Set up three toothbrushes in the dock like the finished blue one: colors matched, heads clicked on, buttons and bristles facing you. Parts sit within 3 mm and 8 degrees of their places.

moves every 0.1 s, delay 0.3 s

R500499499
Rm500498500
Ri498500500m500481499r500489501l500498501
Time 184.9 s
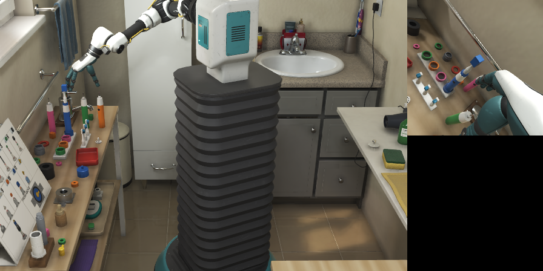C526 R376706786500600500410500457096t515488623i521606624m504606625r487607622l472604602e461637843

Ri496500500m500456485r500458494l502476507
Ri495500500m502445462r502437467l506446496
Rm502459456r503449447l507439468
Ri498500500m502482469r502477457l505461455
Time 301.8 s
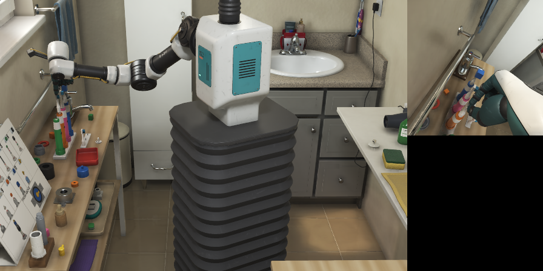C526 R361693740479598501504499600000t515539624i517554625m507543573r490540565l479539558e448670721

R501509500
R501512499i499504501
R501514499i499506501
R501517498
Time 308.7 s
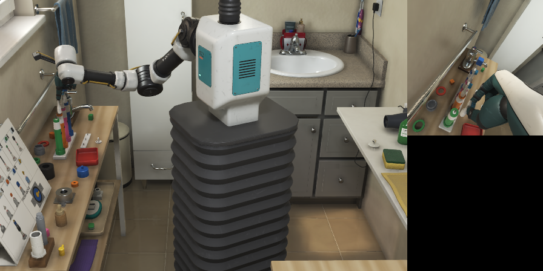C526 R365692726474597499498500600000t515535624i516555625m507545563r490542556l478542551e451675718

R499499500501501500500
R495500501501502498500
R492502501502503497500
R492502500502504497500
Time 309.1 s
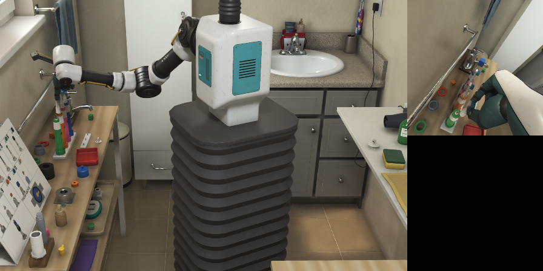C526 R365692726474597499498500600000t515535624i516555625m507545563r490543555l478542551e451675718

R495501500502503498500
R498499500
hold
hold
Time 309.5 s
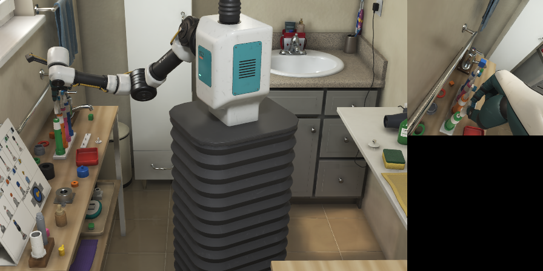C526 R362694727478598503503498600000t515535624i516555625m507545563r490543555l478542551e446676711

hold
hold
hold
R502498499
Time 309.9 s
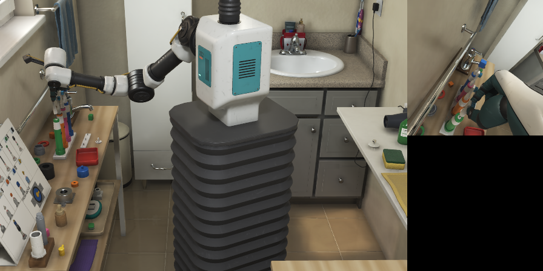C526 R361694727478598504504497600000t515535624i516555625m507545563r490543555l478542551e446676710

hold
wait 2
R501499499499501500500
R501500498
R501500498
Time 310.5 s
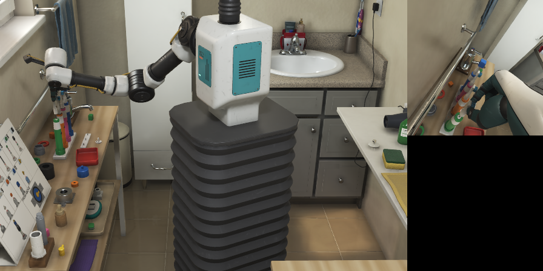C526 R361694727478598504504497600000t515535624i516555625m507545563r490543555l478542551e446676710

R501501499
R501503499
R501504499
R501505500
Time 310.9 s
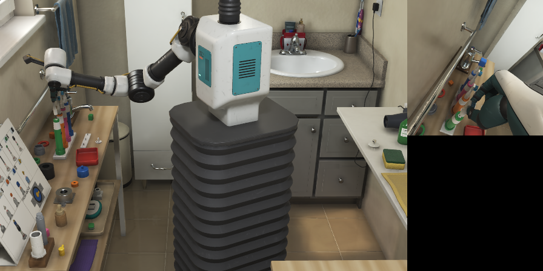C526 R361695726478598503505498600000t515535624i516555625m507545563r490543555l478542551e446676710

R501505500
R502507499
R501509499
hold
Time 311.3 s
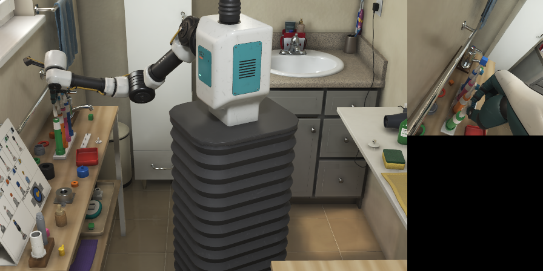C526 R361696726478598503505498600000t515535624i516555625m507545563r490543555l478542551e447677710

hold
hold
Rt501506498i501494498
R501501499t501500500i500499500
